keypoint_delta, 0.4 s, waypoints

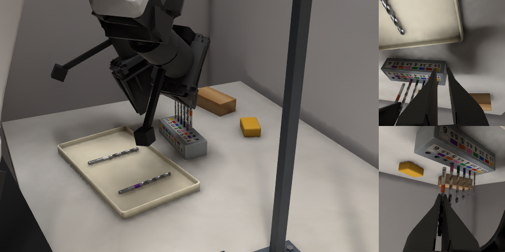R 3 332 760, 39 61 69, -87 0 49, 4. L -91 361 807, 43 90 0, -41 19 89, 15. Camera 417, 0 44 90, 100 0 0

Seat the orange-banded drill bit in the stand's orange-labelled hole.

R500505500495501500503501496 L500500500
